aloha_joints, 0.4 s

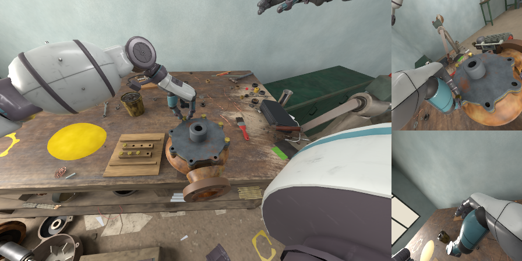R joints 33 137 -50 88 -134 -66 -34, 547 -679 507, 31 87 -38, 94 -34 -2, 84, tips 21 6 153, 30 110 155, 6 110 155. L joints 116 10 -86 94 115 -65 -48, 547 -264 200, 0 -3 -100, 59 80 -2, 3, tips 21 -41 153, 24 -73 155, 9 -56 79. Torso joints 427. Base. Head -38 48. Camera 202 -49 558, 52 -42 -74, -62 -78 0
[2.024, 0.172, -1.501, 1.645, 1.999, -1.139, -0.831, 0.02, 0.021, -0.041, 0.153, 0.024, -0.073, 0.155, 0.009, -0.056, 0.079, 0.580, 2.393, -0.874, 1.535, -2.334, -1.153, -0.591, 0.70, 0.021, 0.006, 0.153, 0.030, 0.110, 0.155, 0.006, 0.110, 0.155, 0.427, 0.000, 0.000, 0.000, -0.670, 0.837]

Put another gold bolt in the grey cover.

[2.025, 0.172, -1.501, 1.646, 1.999, -1.139, -0.829, 0.11, 0.021, -0.032, 0.153, 0.023, -0.081, 0.155, 0.009, -0.055, 0.082, 0.581, 2.393, -0.874, 1.535, -2.334, -1.154, -0.591, 0.70, 0.021, 0.006, 0.153, 0.030, 0.110, 0.155, 0.005, 0.111, 0.155, 0.427, 0.000, 0.000, 0.000, -0.670, 0.837]
